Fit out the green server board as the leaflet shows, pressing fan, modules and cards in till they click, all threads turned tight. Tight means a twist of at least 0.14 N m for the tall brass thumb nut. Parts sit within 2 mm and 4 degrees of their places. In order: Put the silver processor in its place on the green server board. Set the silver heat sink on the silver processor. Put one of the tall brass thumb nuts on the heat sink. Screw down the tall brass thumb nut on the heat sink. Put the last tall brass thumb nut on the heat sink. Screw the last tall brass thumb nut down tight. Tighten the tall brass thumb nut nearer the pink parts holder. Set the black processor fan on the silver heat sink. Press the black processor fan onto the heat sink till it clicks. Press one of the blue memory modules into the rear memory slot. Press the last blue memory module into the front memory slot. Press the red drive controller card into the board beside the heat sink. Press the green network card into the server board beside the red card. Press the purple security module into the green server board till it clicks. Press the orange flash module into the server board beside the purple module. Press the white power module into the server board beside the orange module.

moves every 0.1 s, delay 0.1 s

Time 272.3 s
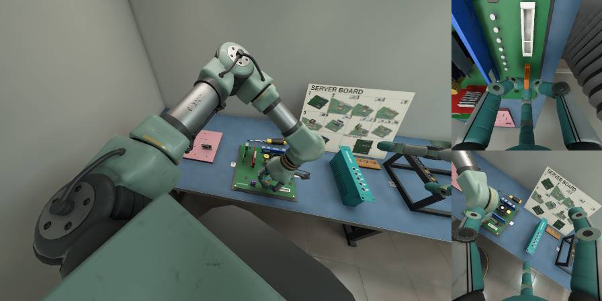C549 R591552294494560580599511499142t500418647i571541647m429541647e634561211 L537631324472596510529518406002t500510645i508495646m494497646e501537345 E538548

L498509500t502468475i464526459m529517474
L497509500t502469476m529517475
L497508500500500500500t500471479i464522464m534520465
hold
hold
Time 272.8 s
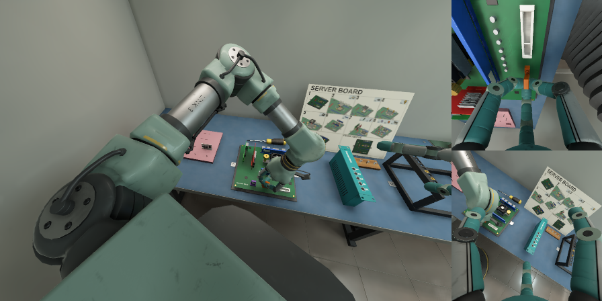C549 R591552294494560580599511499142t500418647i571541647m429541647e634561212 L538632324473596510529518406001t500509645i508494646m494496645e501538346 E538548

L496510501
L495512501
L494513501
L493515501
hold
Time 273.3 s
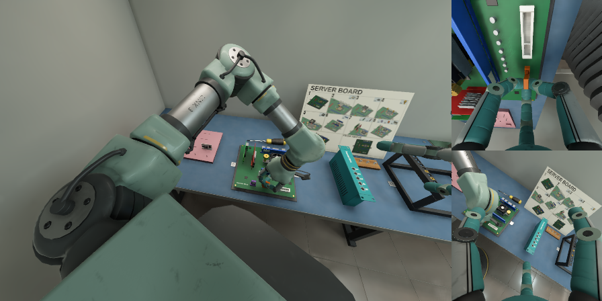C549 R591552295494560580599511499142t500418647i571541647m429541647e634561212 L538632324473596511528518406001t500509645i508494646m495496644e501538346 E538548

hold
Lt500472480m533520468
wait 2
L494516501t500469476i462524458m536522461
L494517502t500468475i461525456m537522459
L493518502
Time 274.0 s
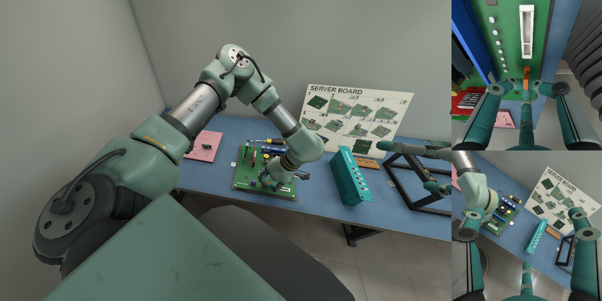C549 R591552295494560580599511499142t500418647i571541647m429541647e634561213 L538632325473596511528518406000t500508644i507493645m495496644e501538346 E538548

L494519502
hold
hold
hold
L496513501t500474481i466525464m532521468
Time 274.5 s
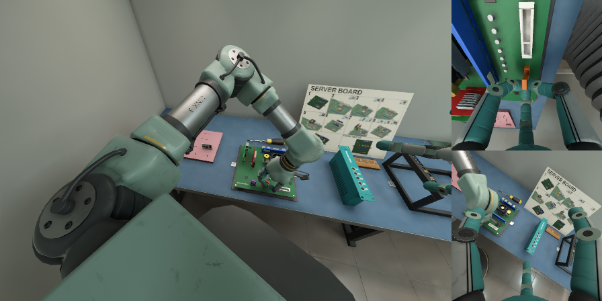C549 R591552295494560580599511499142t500418647i571541647m429541647e635561213 L538633325473596511528519406000t500507643i505491645m496495643e502539347 E538548

L497509500t500478486i471523472m528518475e498511503
L497505500t500481488i473521476m525517479e499508502
L498502500t500482490i476520479m522515482
Lt500483491i477519481m521514484
Lt500484491i478518482m519513485
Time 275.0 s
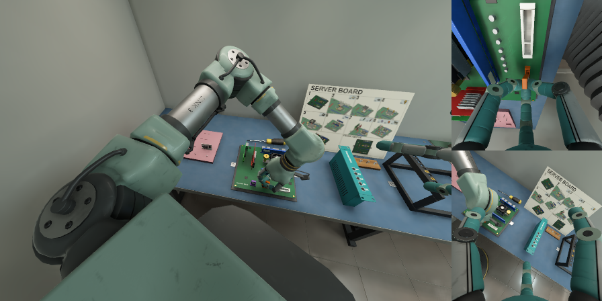C549 R591552295494560580599511499142t500418647i571541647m429541647e634561212 L537632324472596510528518406000t500508644i506492646m496496643e501539346 E538548

L497503499t500484491i479517483m518512486
Lm518511487
Lt500485492i480516484m517511488
hold
L498502500
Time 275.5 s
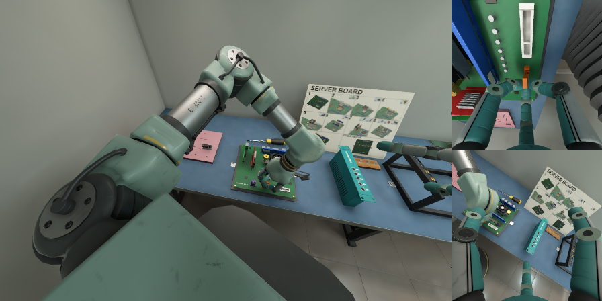C549 R591552294494560580599511499142t500418647i571541647m429541647e634561211 L537632324472596510528518406000t500509645i506492646m496497643e501539346 E538548

Li481515485m516510489
L497501500
L497500500
L497499500
L498498500
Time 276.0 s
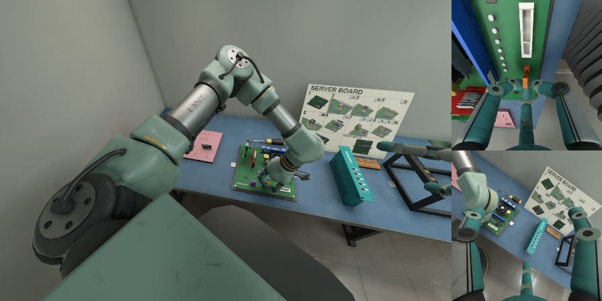C549 R591552294494560580599511499142t500418647i571541647m429541647e634561211 L537632324472596510528518406000t500509645i506492646m496497644e501539346 E538548

L498497500
L498496500
L499495500t500489494i487511491m510506494
L499494500
L499495500
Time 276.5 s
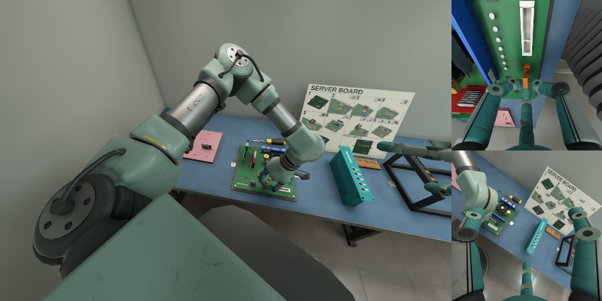C549 R591552294494560580599511499142t500418647i571541647m429541647e634561211 L537631324472596510529518406001t500509645i506492646m496497644e500538345 E538548

hold
hold
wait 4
L494488502
L488476507500501498500
L473468518499501496500
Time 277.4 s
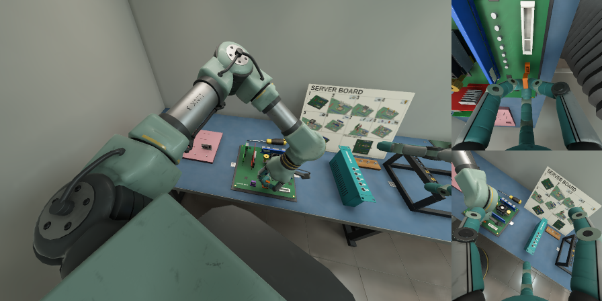C549 R591552294494560580599511499142t500418647i571541647m429541647e634561211 L537630324472596510529518406001t500509645i506492646m496497644e500536345 E538548

L458469529498501495500
L444476538497501493500t500488493i488512491m511505493e415492524
L436483543497502491500e402503521
L433490546497503490500e393512515
L432494546497503489500e391519505
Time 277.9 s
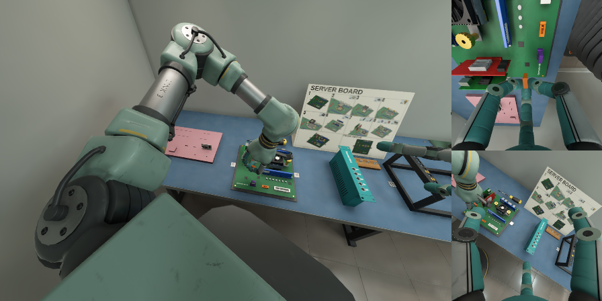C549 R591552294494560580599511499142t500418647i571541647m429541647e634561211 L520619336480598508528513405001t500509645i507492646m496497644e473530353 E538548

L432497546497503489500e390526495
L432498546498503488500e392528484
L432499546498503488500e400531475
L432500546498502488500
L432502546498502488500
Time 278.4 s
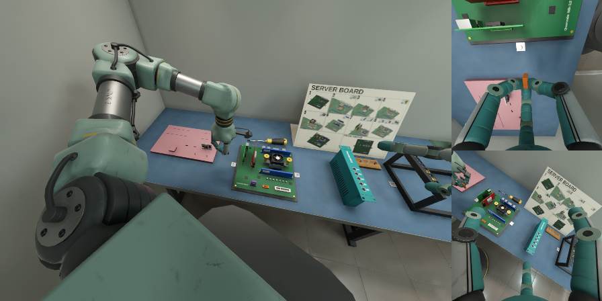C549 R591552294494560580599511499142t500418647i571541647m429541647e635561211 L493617355498600504525504403001t500509645i507492646m496497644e427539350 E538548

L433505546498503489500
L436510543498503490500
L442516539498503492500
L453523532499502494500
L464528524500501496500
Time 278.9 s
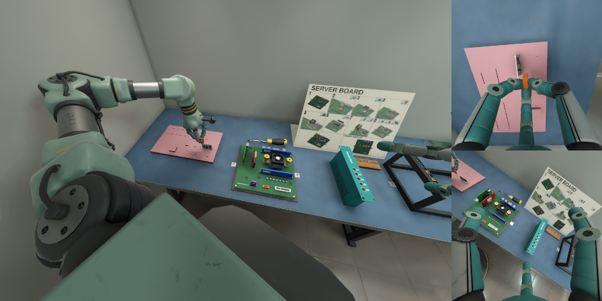C549 R591552294494560580599511499142t500418647i571541647m429541647e635561211 L467621374514599500522496403001t500509645i507492646m496497644e401551336 E538548

L477528515
L487524507501500498500
L495515502
L498507500
hold
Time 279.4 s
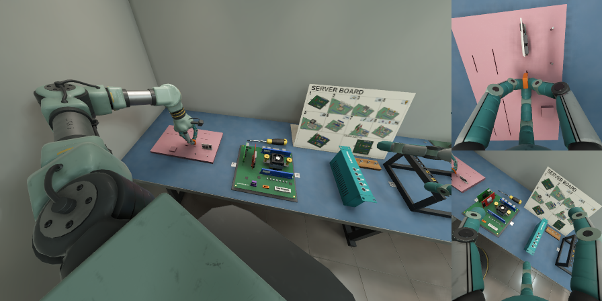C549 R591552294494560580599511499142t500418647i571541647m429541647e635561211 L457632381518598499521495402001t500509645i507492646m496497644e398554334 E538548

hold
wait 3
L501498497
L502498497
Lt500487493i489511492m511505494
hold
